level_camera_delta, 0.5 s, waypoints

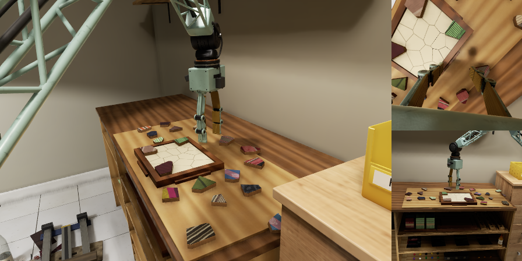R 29 349 958, -1 100 -2, 56 2 83, 89. Base. Camera 1230, -2 33 94, 100 7 0

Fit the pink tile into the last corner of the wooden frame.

R559514564502463499500 B500500500
